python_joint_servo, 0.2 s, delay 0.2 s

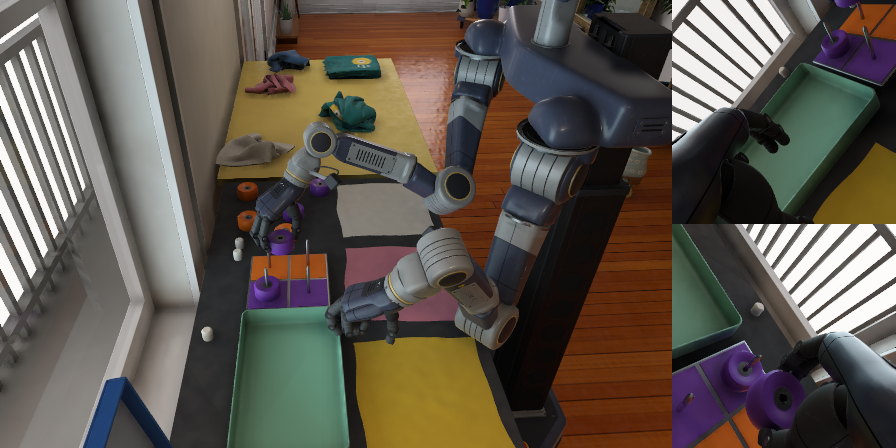R joints -61 57 58 81 -32 -79 -29, 553 51 132, -1 0 -100, 89 47 -1, 50, tips 15 14 124, 24 79 125, 6 78 125, -10 42 56, -22 42 51. L joints 42 25 -2 116 37 -115 -37, 398 340 153, 0 0 -100, -94 35 0, 75, tips 14 -2 124, 24 -91 126, 6 -92 125, -10 -40 66, -21 -39 60. Torso joints 555. Base. Camera 484 958 848, -5 -80 -60, -100 6 0
right.servo_j([-1.068, 0.994, 1.019, 1.422, -0.550, -1.371, -0.509])
right.gripper.move(0.050)
right.move_thumb(0.015, 0.014, 0.124)
right.move_index(0.024, 0.079, 0.125)
right.move_middle(0.006, 0.078, 0.125)
right.move_ring(-0.010, 0.042, 0.056)
right.move_little(-0.022, 0.042, 0.051)
left.servo_j([0.740, 0.432, -0.039, 2.031, 0.641, -2.009, -0.641])
left.gripper.move(0.075)
left.move_thumb(0.014, -0.002, 0.124)
left.move_index(0.024, -0.091, 0.126)
left.move_middle(0.006, -0.092, 0.125)
left.move_ring(-0.010, -0.040, 0.066)
left.move_little(-0.021, -0.039, 0.060)
torso.move(0.555)
base.move(0.000, 0.000, 0.000)

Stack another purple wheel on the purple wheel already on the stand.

right.servo_j([-1.020, 1.080, 0.980, 1.189, -0.618, -1.255, -0.410])
right.gripper.move(0.035)
right.move_thumb(0.016, 0.032, 0.121)
right.move_index(0.023, 0.070, 0.124)
right.move_middle(0.006, 0.069, 0.123)
left.servo_j([0.740, 0.434, -0.039, 2.033, 0.642, -2.012, -0.639])
left.gripper.move(0.074)
left.move_index(0.024, -0.092, 0.125)
left.move_little(-0.021, -0.039, 0.059)
